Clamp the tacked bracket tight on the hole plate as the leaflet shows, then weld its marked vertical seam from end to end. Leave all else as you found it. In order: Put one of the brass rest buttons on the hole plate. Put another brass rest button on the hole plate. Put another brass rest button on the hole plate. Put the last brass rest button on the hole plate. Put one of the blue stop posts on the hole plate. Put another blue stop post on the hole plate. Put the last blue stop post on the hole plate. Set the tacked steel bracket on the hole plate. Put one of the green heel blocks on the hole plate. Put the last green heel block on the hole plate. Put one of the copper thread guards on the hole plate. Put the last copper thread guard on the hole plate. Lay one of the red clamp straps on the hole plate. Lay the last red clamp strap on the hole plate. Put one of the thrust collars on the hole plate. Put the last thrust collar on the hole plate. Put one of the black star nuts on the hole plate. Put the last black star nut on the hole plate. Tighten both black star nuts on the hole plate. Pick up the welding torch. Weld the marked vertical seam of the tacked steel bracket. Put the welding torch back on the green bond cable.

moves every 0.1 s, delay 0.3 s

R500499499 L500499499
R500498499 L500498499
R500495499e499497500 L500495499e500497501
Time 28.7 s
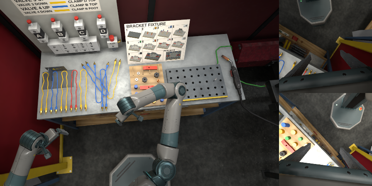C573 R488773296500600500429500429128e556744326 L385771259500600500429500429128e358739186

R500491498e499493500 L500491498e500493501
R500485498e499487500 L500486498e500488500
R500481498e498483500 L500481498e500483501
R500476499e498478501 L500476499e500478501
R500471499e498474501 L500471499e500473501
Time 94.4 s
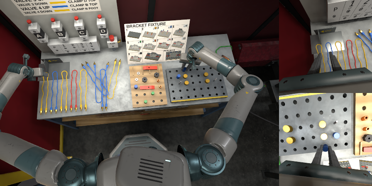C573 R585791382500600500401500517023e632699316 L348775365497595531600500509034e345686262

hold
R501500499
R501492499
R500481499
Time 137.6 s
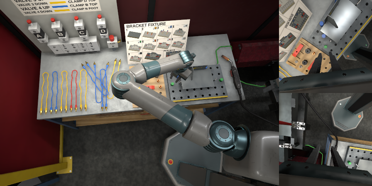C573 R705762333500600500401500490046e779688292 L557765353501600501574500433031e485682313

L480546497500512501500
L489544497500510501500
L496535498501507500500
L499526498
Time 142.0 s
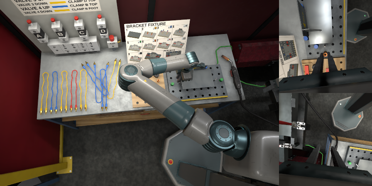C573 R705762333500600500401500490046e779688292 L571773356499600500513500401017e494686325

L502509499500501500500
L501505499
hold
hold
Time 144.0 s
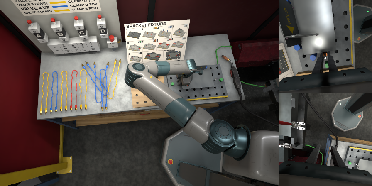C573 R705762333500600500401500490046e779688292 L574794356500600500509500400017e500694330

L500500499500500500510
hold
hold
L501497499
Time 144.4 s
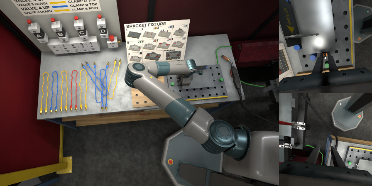C573 R705762333500600500401500490046e779688292 L574794356500600500509500400031e500694330

L500487499
L500475499
L500466499500501500500
L499464499500503500500
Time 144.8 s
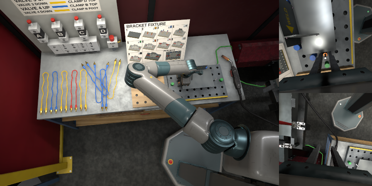C573 R705762333500600500401500490046e779688292 L574794356500600500509500400027e500694330

L491468500500508501500
L482473502500513501503
L471481504500519501500
L463487505500523500500
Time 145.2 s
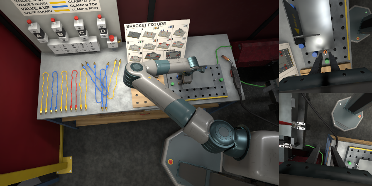C573 R705762333500600500401500490046e779688292 L574784357500600500507500400027e498691329

L457492506500525500500
L455495506500526500500
L455499506500526500500
L455503507500526500500
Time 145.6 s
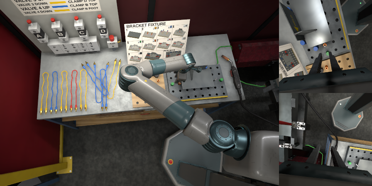C573 R705762333500600500401500490046e779688292 L563778358500600500484500401030e491686321

L457509506500525500500
L460515506500525501503
L469521504500523501500
L479525502500520501500e500501500
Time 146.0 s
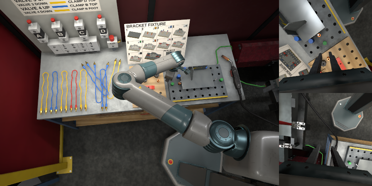C573 R705762333500600500401500490046e779688292 L550779361500600500460500408030e486685313

L489523501500513500500
L496517501
L499510499
hold
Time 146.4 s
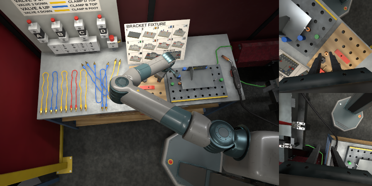C573 R705762333500600500401500490046e779688292 L541786362500600500439500421033e483685309

hold
hold
hold
L500507499
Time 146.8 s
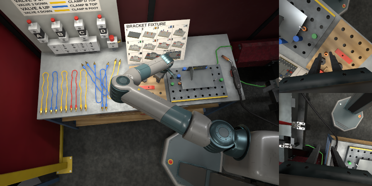C573 R705762333500600500401500490046e779688292 L540789362500600500436500423033e484685310

L500515499
L500521498
L500520499
L500514498
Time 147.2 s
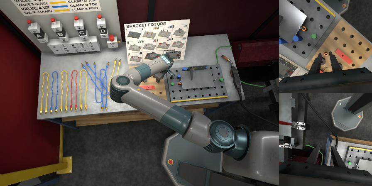C573 R705762333500600500401500490046e779688292 L540790362500600500436500423033e484685310

hold
hold
L501500499501501500467
hold
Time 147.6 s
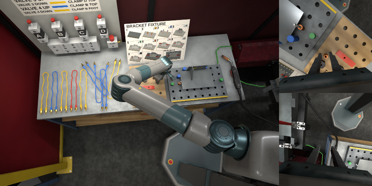C573 R705762333500600500401500490046e779688292 L540796362500600500436500423033e485687312

hold
hold
L501497499500499500500
L501485499500498500500
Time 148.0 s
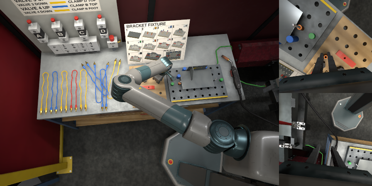C573 R705762333500600500401500490046e779688292 L540797362500600500436500423017e485688312

L503471499500495500500
L508456499500493501500
L515447499500490501500
L525447499500489500500
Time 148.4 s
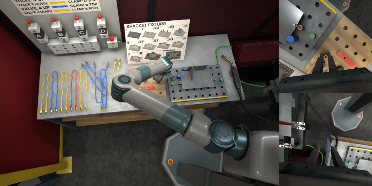C573 R705762333500600500401500490046e779688292 L540795362500600500437501423017e485687311

L535451499500488500500
L546459499499488500500
L555467499499488500500e523497537
L564476499500487500500e531499546
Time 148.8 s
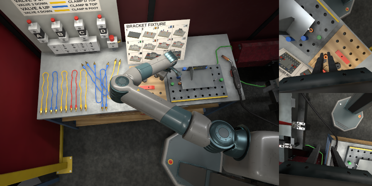C573 R705762333500600500401500490046e779688292 L545780362500600501445501417017e483684309

L570484499500486500500e538499552
L573491499500486500500
L575495499500486500500
L575497499500486500500
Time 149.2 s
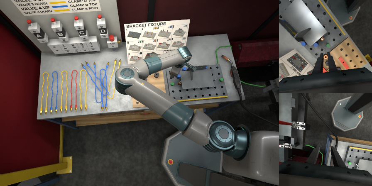C573 R705762333500600500401500490046e779688292 L562770362500600500457500410017e489683319

L576498499500486499500
L576499499500485499500e561508548
L576499498501485499500
L575500498501486500500
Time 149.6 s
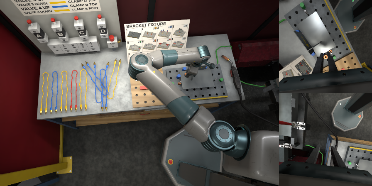C573 R705762333500600500401500490046e779688292 L585769362499600500471500404017e504684336

L575500499501486500500
L573503499500486499500
L570505499500487499500e568509527
L563509498501488499500e562510521
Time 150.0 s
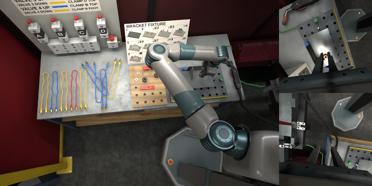C573 R705762333500600500401500490046e779688292 L612769362499600500489500401017e529688353

L554511499501490499500
L539516499501491499500
L526519499500493499500
L514519499
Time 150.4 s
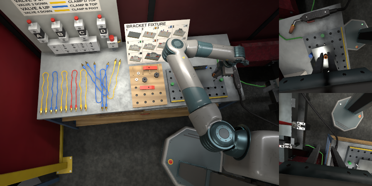C573 R705762333500600500401500490046e779688292 L630771362499600500501500400017e545690359

L506516499
L502510499501499500500
L500506499
hold
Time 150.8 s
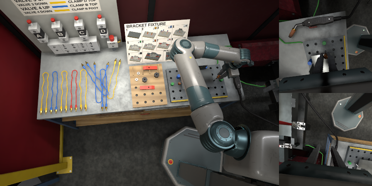C573 R705762333500600500401500490046e779688292 L639777362500600500509500400017e556695361

hold
hold
hold
hold
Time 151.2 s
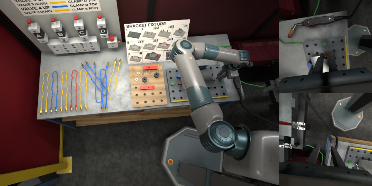C573 R705762333500600500401500490046e779688292 L639779362500600500509500400017e556696361

hold
L498499499
hold
hold
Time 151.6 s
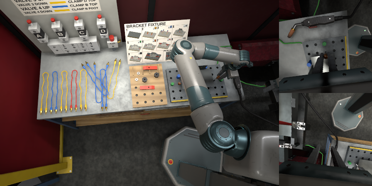C573 R705762333500600500401500490046e779688292 L639779362500600500509501400017e556696361

hold
hold
L498504499
L498509499
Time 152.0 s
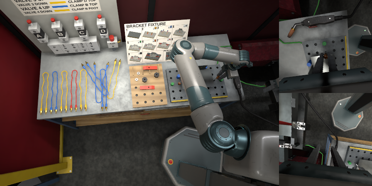C573 R705762333500600500401500490046e779688292 L639779362500600500509501400017e556696361

L498516499
L498521499
L499527499
L499531499
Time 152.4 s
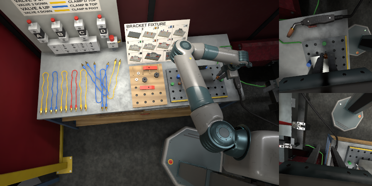C573 R705762333500600500401500490046e779688292 L639781362500600500509500400017e556698361

L499529499
L499523499
L499515499
hold
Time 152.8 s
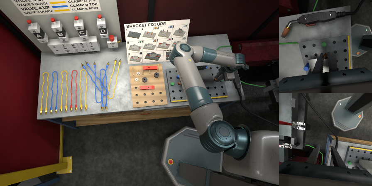C573 R705762333500600500401500490046e779688292 L639790362499600500509500400017e556703360

hold
hold
L499501499500500500515
L499501499500500500510
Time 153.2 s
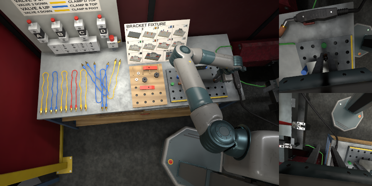C573 R705762333500600500401500490046e779688292 L639794362500600500509501400017e556705359

hold
hold
L500497499
L500487499
